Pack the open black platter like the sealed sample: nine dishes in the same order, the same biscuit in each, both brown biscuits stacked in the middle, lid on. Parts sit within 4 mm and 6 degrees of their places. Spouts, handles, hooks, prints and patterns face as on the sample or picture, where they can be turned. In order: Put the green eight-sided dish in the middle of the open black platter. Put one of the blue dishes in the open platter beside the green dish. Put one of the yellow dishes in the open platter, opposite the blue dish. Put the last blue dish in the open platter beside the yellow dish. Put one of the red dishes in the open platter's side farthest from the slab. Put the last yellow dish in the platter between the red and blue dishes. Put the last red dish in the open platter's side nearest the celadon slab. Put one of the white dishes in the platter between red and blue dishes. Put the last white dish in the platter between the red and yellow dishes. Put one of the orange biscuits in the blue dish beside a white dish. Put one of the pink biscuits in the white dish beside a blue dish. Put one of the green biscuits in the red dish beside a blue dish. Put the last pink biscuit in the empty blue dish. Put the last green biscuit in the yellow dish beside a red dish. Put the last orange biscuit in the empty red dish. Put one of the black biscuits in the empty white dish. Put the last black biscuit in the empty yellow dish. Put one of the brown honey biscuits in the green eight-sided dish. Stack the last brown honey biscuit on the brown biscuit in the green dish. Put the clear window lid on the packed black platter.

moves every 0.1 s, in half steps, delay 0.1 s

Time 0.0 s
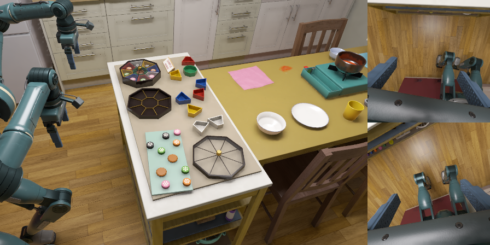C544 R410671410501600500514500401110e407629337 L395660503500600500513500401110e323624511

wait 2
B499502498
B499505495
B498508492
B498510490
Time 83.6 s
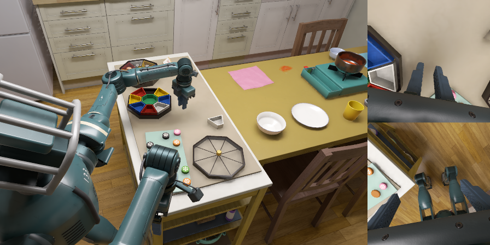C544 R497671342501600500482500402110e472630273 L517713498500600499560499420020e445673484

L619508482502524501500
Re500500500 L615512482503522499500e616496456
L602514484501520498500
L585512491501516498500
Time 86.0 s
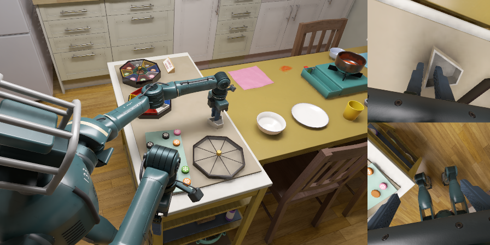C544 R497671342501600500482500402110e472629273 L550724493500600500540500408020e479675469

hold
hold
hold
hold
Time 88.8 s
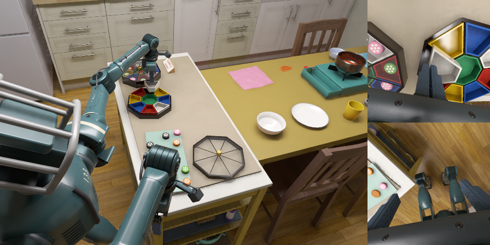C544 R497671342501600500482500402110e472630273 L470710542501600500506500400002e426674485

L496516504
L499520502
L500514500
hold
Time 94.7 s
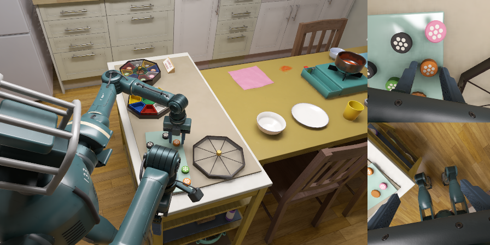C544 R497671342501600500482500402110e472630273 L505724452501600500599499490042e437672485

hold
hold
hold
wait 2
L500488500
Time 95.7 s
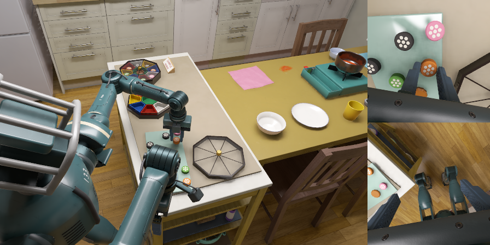C544 R497671342501600500482500402110e472630273 L505717452501600500599499490030e438672485

L496468521501498498500
L488480550500496496500
L480494580499494493500
L474500605499494493500
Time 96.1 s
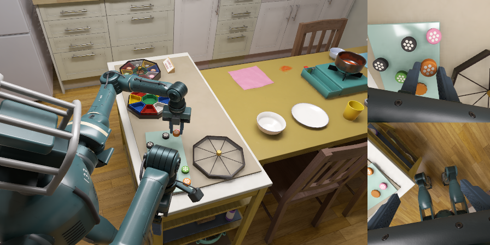C544 R497671342501600500482500402110e472630273 L503711460503600500600497492030e431672485

L470500622500492491500e430504496
L471500624501492489500e438510494
L471502624501492489500e450506493
L469504623502492492500e459504493
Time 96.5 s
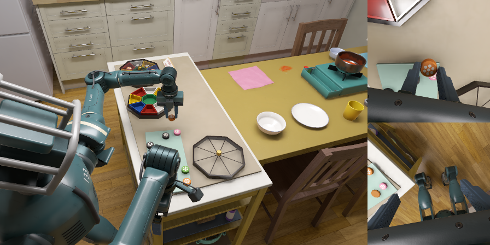C544 R497671342501600500482500402110e472630273 L497712485510599500599490497030e417673484

L470504617502492492500e473504495
L475508608500494491500
L478512592500494491500
L482512572
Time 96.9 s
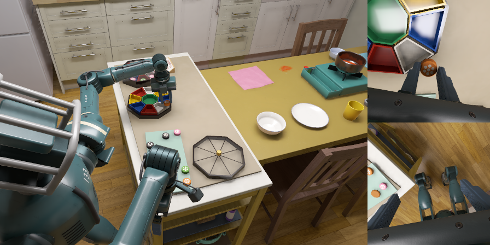C544 R497671342501600500482500402110e472630273 L491713507516599500599484502030e413674483

L488510550502498496500
L494508530501498498500
L496506516501498498500
hold
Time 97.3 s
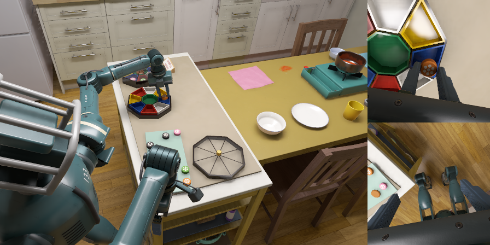C544 R497671342501600500482500402110e472630273 L488715520519598500598481505030e413674483

L502500501
hold
hold
hold
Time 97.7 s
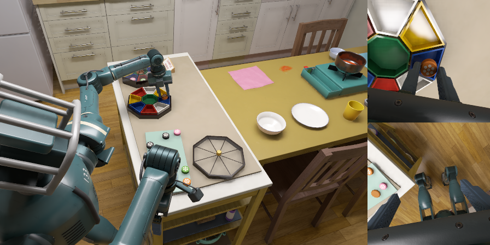C544 R497671342501600500482500402110e472630273 L488715520520598501598480505030e413674483

L500504500
L501510498
L501516498
L500518500
L498518499
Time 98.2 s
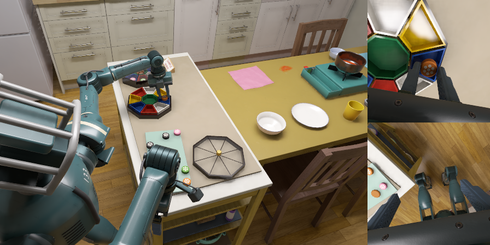C544 R497671342501600500482500402110e472630273 L489718520520598501598480505030e413674483

L498516499
L499512502
L499506502
L500502500
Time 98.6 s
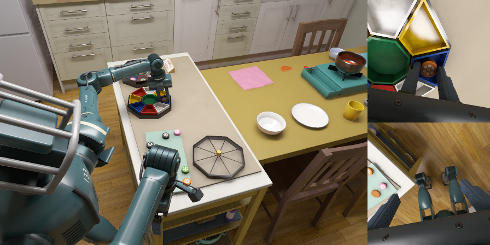C544 R497671342501600500482500402110e472630273 L488721520520598501598480505030e413675483

L500500500500500500503
L500500500
hold
hold
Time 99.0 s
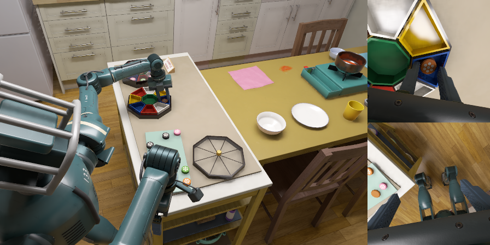C544 R497671342501600500482500402110e472630273 L488721520520598501598480505033e413675483

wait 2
L500490500
L500480500
L500470500
L501466498e508502502
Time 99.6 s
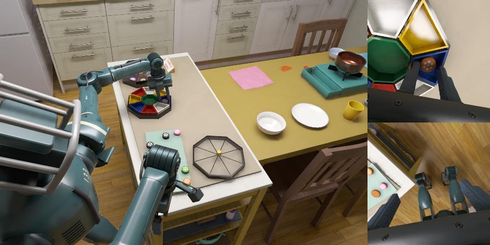C544 R497671342501600500482500402110e472630273 L488718520520598501598480505033e413674483

L503472490499500502500
L508482479499500502508
L518492451499498506500
L528498418498496508500
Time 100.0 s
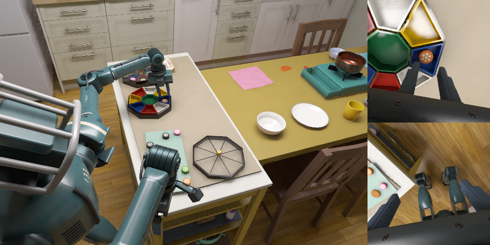C544 R497671342501600500482500402110e472630273 L489713518519598500598481505035e414674483

L536502393499494511500
L541502378498494513500
L542506371497492514500e549500509
L540512377497492514500
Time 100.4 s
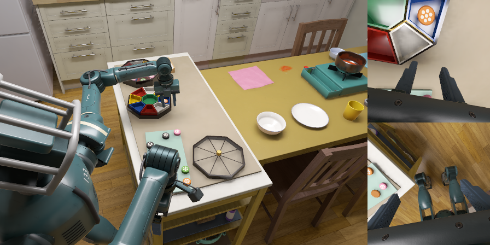C544 R497671342501600500482500402110e472630273 L497713493510600501599490509041e421673484

L535518390498494513500
L530522410500496509500
L520520438499496506500
L511514465
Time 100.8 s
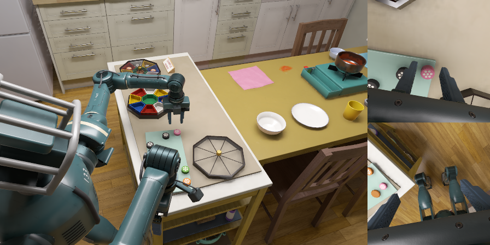C544 R497671342501600500482500402110e472630273 L504717473502600501599498513041e430672485

L505508485
hold
hold
hold
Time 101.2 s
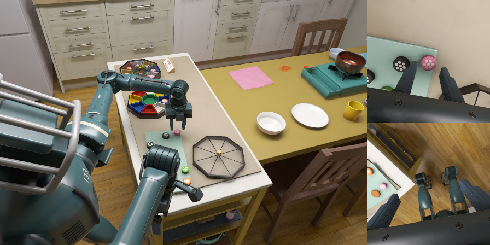C544 R497671342501600500482500402110e472630273 L506719468500600500599500515041e433672485

hold
L500506500
L498512499
L497518501
L499520502
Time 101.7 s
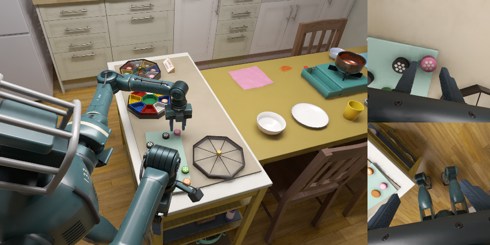C544 R497671342501600500482500402110e472630273 L505721468500600500599500515041e432672485

L500518500
L500512500
L498506499
hold
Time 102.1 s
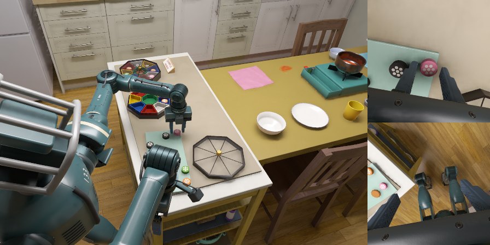C544 R497671342501600500482500402110e472630273 L505724468500600500599500515041e432672485

L500500500
L500500500500500500489
hold
hold
hold
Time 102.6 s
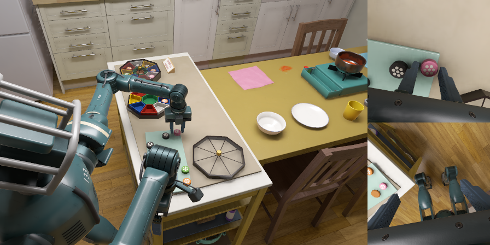C544 R497671342501600500482500402110e472630273 L505724468500600500599500515032e432672485

hold
hold
L502488501
L500474500
L500460500
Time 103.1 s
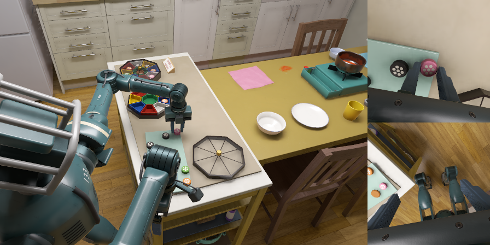C544 R497671342501600500482500402110e472630273 L505722468500600500599500515031e432672485

L500454500
L496458507498506499500
L490468520497514496500
L476480548496530494500e460508500
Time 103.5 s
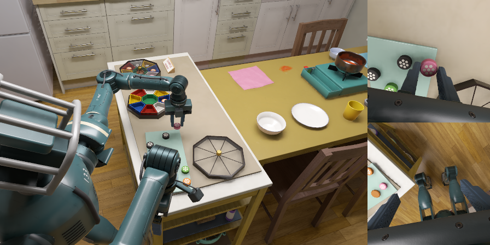C544 R497671342501600500482500402110e472630273 L504712470502600499600499510031e431672485

L459492578496548491500e434510498
L446500598493562487500e423510493
L440502606494568486500e427508490
L442506601496566485500e444512487
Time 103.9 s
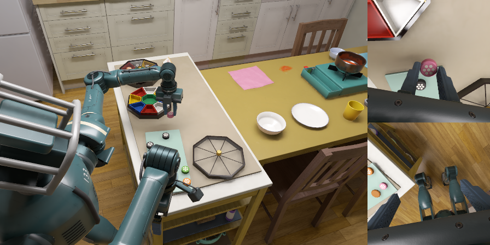C544 R497671342501600500482500402110e472630273 L495712486508599493596491475031e420674484

L451508589498560486500
L463514569499546488500
L471516553500534491500
L482512531501522494500
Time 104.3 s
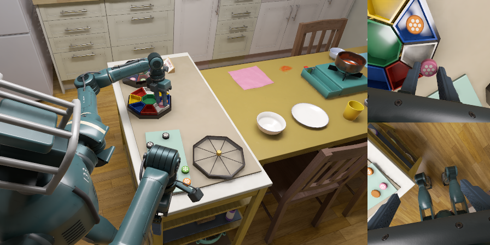C544 R497671342501600500482500402110e472629273 L485714504514598487578481440031e411676482

L490508515502512496500
L497504505
hold
hold
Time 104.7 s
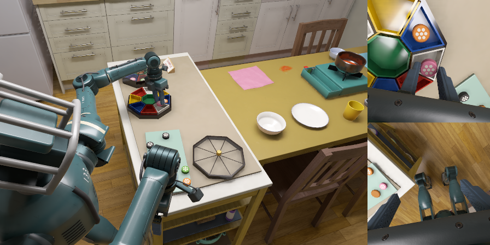C544 R497671342501600500482500402110e472629273 L484715507516598486572479434031e409676482

hold
L501504498
L501510498
L501516498
L501520498
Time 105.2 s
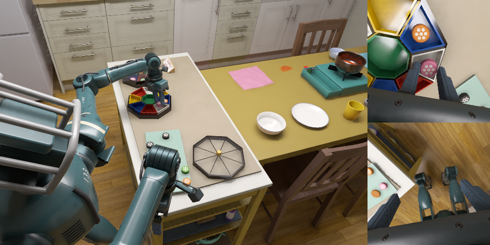C544 R497671342501600500482500402110e472629273 L484717507515598486572479434031e409676482

L500518500
L499516502
L499512502
hold
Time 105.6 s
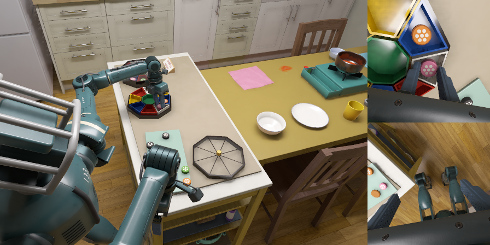C544 R497671342501600500482500402110e472629273 L484721507515598486572479434031e409677481

L500502500
L500500500498500499503
L500500500
L500500500500500500500
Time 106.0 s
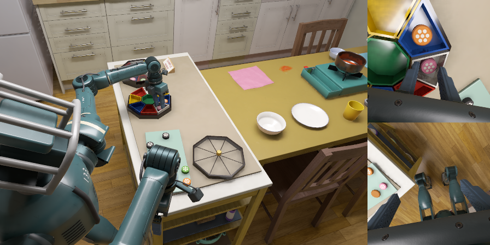C544 R497671342501600500482500402110e472629273 L484721507516598485572479434034e408677481

hold
hold
L500490500
L500480500
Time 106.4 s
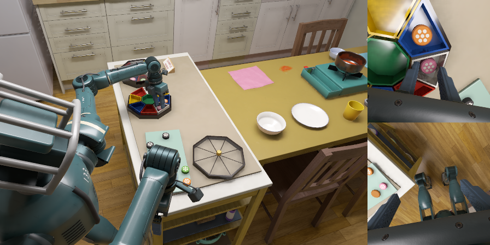C544 R497671342501600500482500402110e472629273 L484720507516598486572479434034e408677481

L500470500
L501466498
L502470492e502500501
L502482479502504501508e498502499
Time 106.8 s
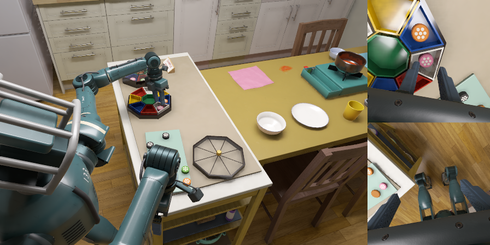C544 R497671342501600500482500402110e472629273 L484714506516598486572479434034e409676482

L504492448505508503500e490502497
L507498419507512504500e487500495
L509500393508516506500e496502498
L512500378508520506500e502498501
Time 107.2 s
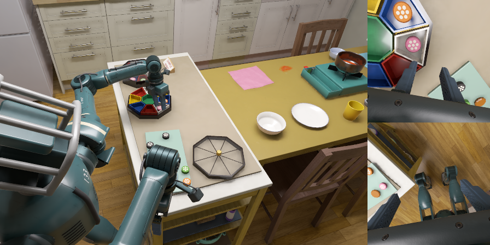C544 R497671342501600500482500402110e472630273 L485713493513599489568484429042e407676481

L512502369508520506500e520496505
L513504368507520508500e530494511
L511510371507520508500e547492513
L510516373507520508500e564492514
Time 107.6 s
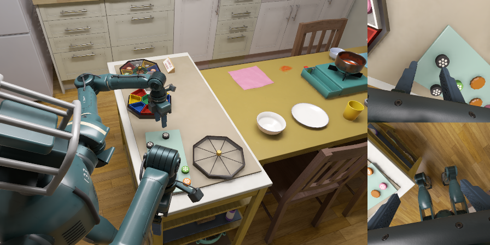C544 R497671342501600500482500402110e472630273 L488714462505600496556494417042e414675483

L510520386505518507500e572494512
L508520408504514506500
L505516437502510505500
L504510462501506503500
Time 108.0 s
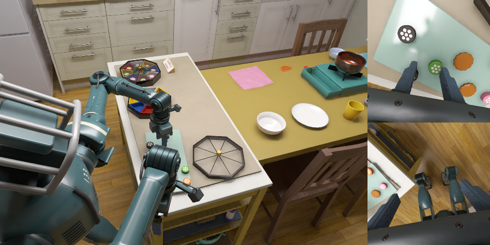C544 R497671342501600500482500402110e472630273 L489718444501600500547500412042e425674485

L502504483
hold
L500500500
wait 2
L500508500
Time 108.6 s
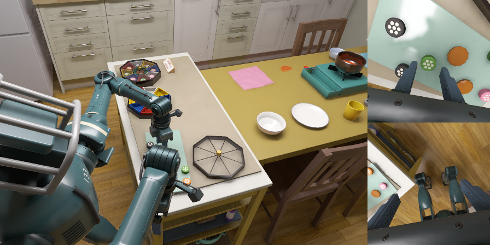C544 R497671342501600500482500402110e472630273 L489718440500600500546500411042e430673485

L498514499
L497518501
L497520501
L500518500
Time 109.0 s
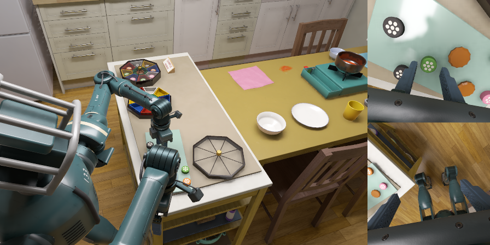C544 R497671342501600500482500402110e472630273 L489721440500600500546500411042e429673485

L500514500
hold
hold
hold
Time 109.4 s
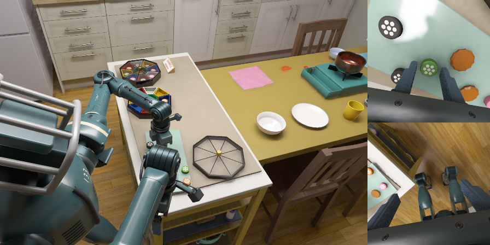C544 R497671342501600500482500402110e472630273 L489724440500600500546500411042e429673485

L500500500500500500488
hold
hold
hold
hold
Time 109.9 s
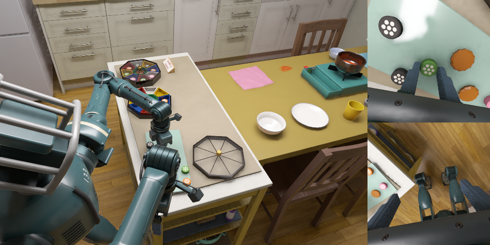C544 R497671342501600500482500402110e472630273 L489724440500600500546500411031e429673485

hold
L500488500
L500474500
L501460498
L502454501
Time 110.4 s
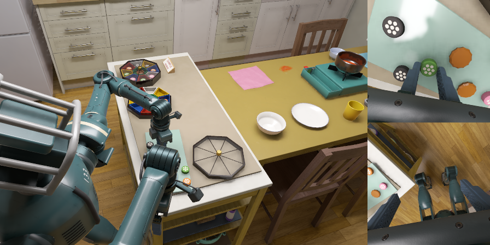C544 R497671342501600500482500402110e472630273 L489720440500600500546500411031e429673485

L499458506498502499500
L495466518498504499500
L486482545496508500500e458510499
L479494572494514499500e431512494
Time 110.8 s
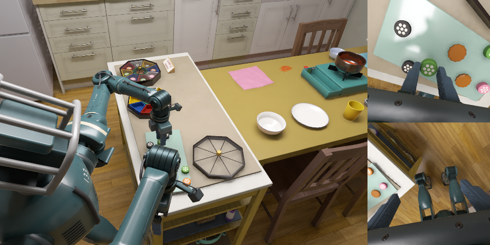C544 R497671342501600500482500402110e472630273 L488712443501600499544499410031e429673485

L472500596492520498500e415514486
L469500605489522499500e416498485
Re499496497 L467502611489522499500e427480481
L466502613490522497500e440474481
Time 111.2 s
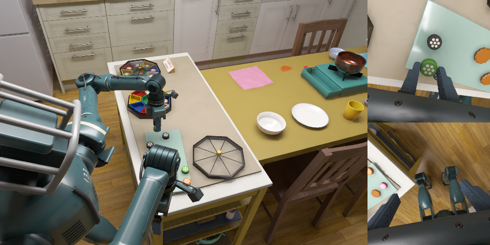C544 R497671342501600500482500402110e472630273 L482712464501600491531491405031e412675483

L467502611491522496500
L469506605493522496500e476482490
L471510597492520498500e489476495
L477512582495516497500e498490499
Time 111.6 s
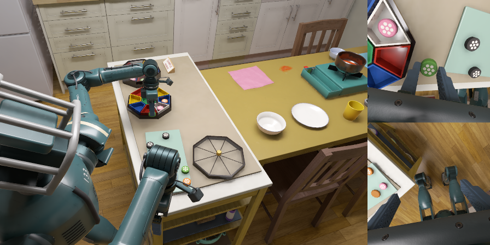C544 R497671342501600500482500402110e472629273 L475713487501599483515483403031e402671479

L481514564496514498500e502502501
L487512547496510498500e507504504
L493508528498506499500e504502502
Re500506500 L497504514
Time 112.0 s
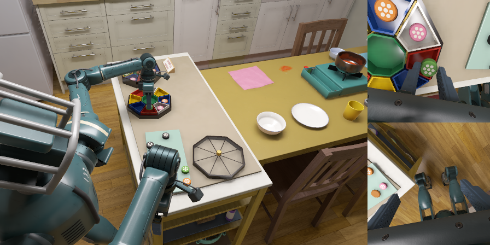C544 R497671342501600500482500402110e472629273 L471715500502598479506479403031e403670479

Le500500500
hold
hold
L500502500
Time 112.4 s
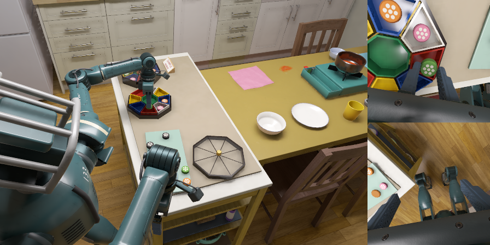C544 R497671342501600500482500402110e472629273 L471715501501598479506479402031e403670480

hold
hold
L501504498
L499510497
L499516497498502499500
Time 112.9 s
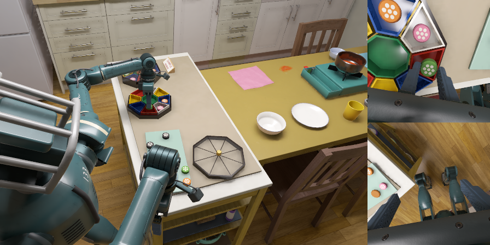C544 R497671342501600500482500402110e472629273 L471716501501598479505479402031e403670480

L498520499
L499520502
L499514502
L500510500
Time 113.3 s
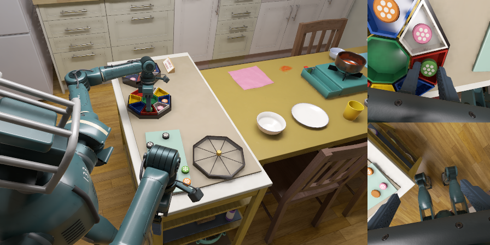C544 R497671342501600500482500402110e472629273 L471720501502598478505478403031e403670479

L500506500
hold
L500502500500500500503
hold
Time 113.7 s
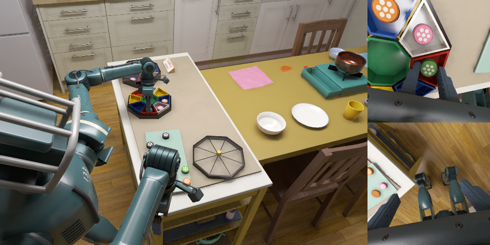C544 R497671342501600500482500402110e472629273 L471721501502598478505478402032e403671479

hold
hold
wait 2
L500490500
L500478500
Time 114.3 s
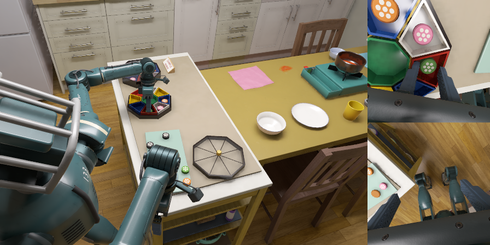C544 R497671342501600500482500402110e472629273 L471721500502598478505478402034e403670479

L500468500
L503464499
L504472496
L507482486502500501508
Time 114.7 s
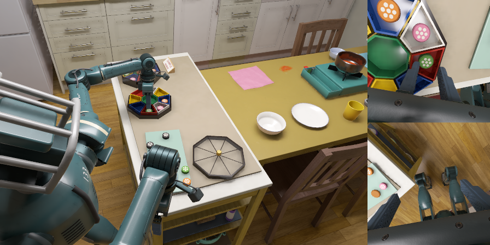C544 R497671342501600500482500402110e472629273 L471714500502598478505478402034e403669480

L516490463503502499500
L529496443504504500500
L538500420506504501500
L546502404507506499500
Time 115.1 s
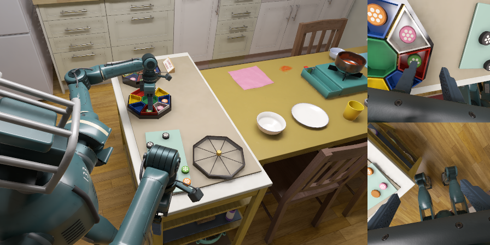C544 R497671342501600500482500402110e472629273 L474713493501598481503481402042e404669480

L548500392505506498500
L546500387505506498500
L543500378507506499500
L543502374507506499500
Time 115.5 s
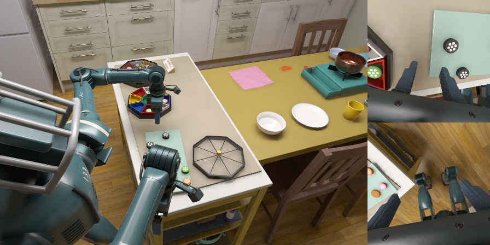C544 R497671342501600500482500402110e472629273 L485713468501599487499487401042e413667482

L540504368504506500500
L533506367504506500500
L528510364504506500500
L523514357506506501500
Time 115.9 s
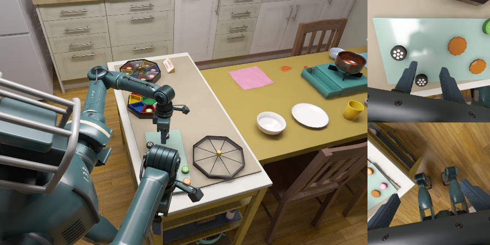C544 R497671342501600500482500402110e472629273 L492714443500600492495492400042e428668485

L516514361507506499500
L508514368505506498500e650528459
L500514388504504500500e628518450
L498512411504504500500e603514447
